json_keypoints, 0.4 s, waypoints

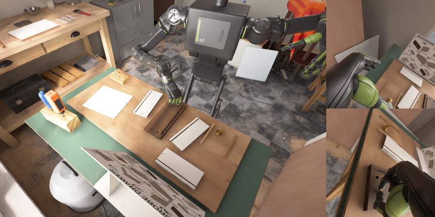R 352 -80 855, 6 -1 -100, 48 88 2, 0, tips 18 35 106, 19 53 107, 7 45 63, -10 43 56, -22 42 51. L 350 340 1258, 35 -65 -68, -77 -61 19, 96, tips 15 12 123, 21 -106 124, 4 -106 125, -13 -107 122, -28 -104 102. Base. Camera 1025 149 1594, -61 -27 -74, -42 91 1
{"right": {"points": [345.1, -78.6, 974.8, 347.2, -88.5, 854.8, 356.7, -70.9, 855.2], "thumb": [17.9, 35.0, 105.9], "index": [19.5, 52.7, 106.6], "middle": [6.6, 45.4, 63.0], "ring": [-10.3, 43.1, 56.3], "little": [-22.3, 41.7, 51.0]}, "left": {"points": [307.8, 417.2, 1339.0, 305.1, 304.2, 1268.5, 394.2, 375.2, 1246.7], "thumb": [15.0, 12.0, 123.1], "index": [21.1, -105.6, 124.2], "middle": [4.0, -106.2, 125.3], "ring": [-12.6, -106.9, 121.5], "little": [-28.2, -104.4, 102.2]}, "base": [0.0, 0.0, 0.000]}

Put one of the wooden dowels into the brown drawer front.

{"right": {"points": [346.7, -78.7, 974.7, 345.6, -92.4, 854.5, 360.0, -65.7, 855.2], "thumb": [17.3, 26.1, 107.4], "index": [17.4, 64.0, 106.8], "middle": [6.6, 44.4, 66.0], "ring": [-10.3, 42.1, 58.3], "little": [-22.3, 41.7, 52.0]}, "left": {"points": [310.9, 417.9, 1338.2, 308.0, 304.8, 1267.8, 397.0, 375.7, 1245.6]}, "base": [0.1, 0.1, 0.000]}
